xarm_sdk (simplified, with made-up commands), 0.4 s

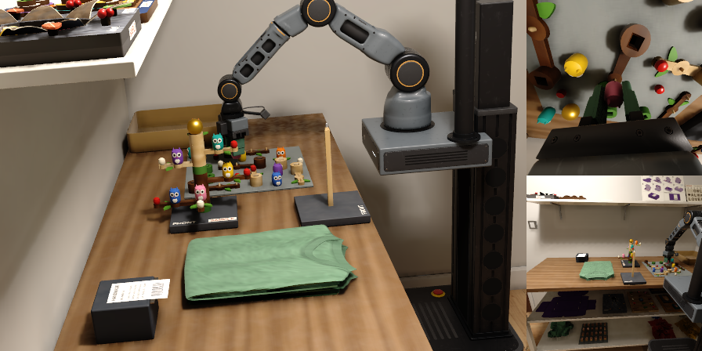R 572 -18 885, 0 0 -100, -44 90 0, 26. Base. Camera 525 2159 1594, -1 -94 -34, -100 4 -8
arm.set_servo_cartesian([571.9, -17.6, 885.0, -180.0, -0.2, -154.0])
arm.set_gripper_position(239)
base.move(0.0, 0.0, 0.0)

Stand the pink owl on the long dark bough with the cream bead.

arm.set_servo_cartesian([573.6, -15.6, 871.9, -180.4, 0.2, -153.5])
arm.set_gripper_position(159)
